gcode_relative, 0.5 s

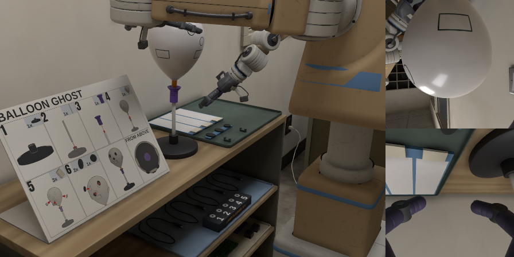R 528 -144 110, 63 30 -72, -28 95 15, 52, tips 0 -36 136, 0 32 132. L 519 64 385, 28 -86 -43, 95 31 0, 126, tips 0 101 126, 0 -102 129. Base. Camera -241 1013 560, 53 -77 -36, -82 -57 0

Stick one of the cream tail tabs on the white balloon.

T1 G91 G1 X11.1 Y-8.0 Z-44.5 A-10.2 B10.8 C-13.8 S48.9
T1 M100 (thumb) 0.0 0.6 -1.0
T1 M100 (index) 0.0 0.2 -0.8
T2 G91 G1 X0.4 Y1.6 Z-0.3
